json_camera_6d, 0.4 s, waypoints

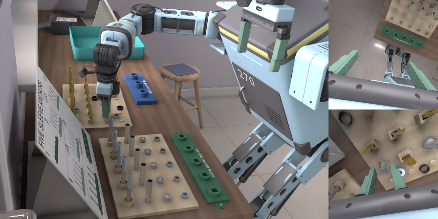R -202 8 1300, -8 88 47, 2 -47 88, 32. L 210 -119 838, -9 88 47, -41 -46 79, 110. Base. Camera 689, 9 -88 -47
{"right": {"position": [-0.202, 0.008, 1.300], "rotation": [-0.997, -0.079, -0.015, 0.024, -0.472, 0.881], "gripper": 0.032}, "left": {"position": [0.210, -0.119, 0.838], "rotation": [-0.908, 0.121, -0.401, -0.409, -0.463, 0.786], "gripper": 0.110}, "base": [0.000, 0.000, 0.000]}

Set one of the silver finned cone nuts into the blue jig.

{"right": {"position": [-0.202, 0.009, 1.301], "rotation": [-0.997, -0.079, -0.016, 0.023, -0.472, 0.881], "gripper": 0.000}, "left": {"position": [0.210, -0.119, 0.838], "rotation": [-0.908, 0.121, -0.401, -0.409, -0.463, 0.786], "gripper": 0.110}, "base": [0.000, 0.000, 0.000]}
